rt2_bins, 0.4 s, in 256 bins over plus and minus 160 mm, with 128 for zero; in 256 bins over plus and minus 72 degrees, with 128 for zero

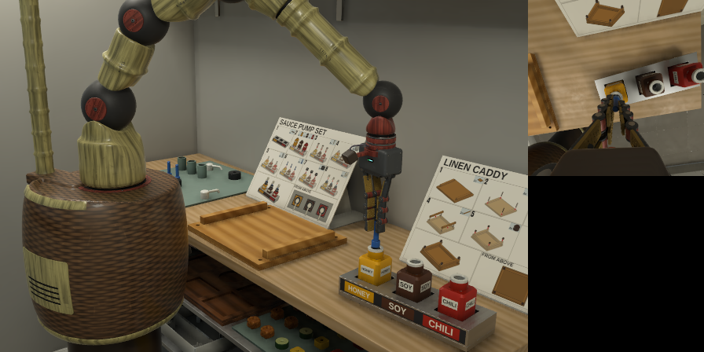R 260 -609 183, 3 0 -100, -43 -90 -1, 9. Base. Camera -937 -1148 664, 78 56 -28, 58 -82 0

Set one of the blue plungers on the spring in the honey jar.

0 128 128 125 128 128 156 242 128 128 128
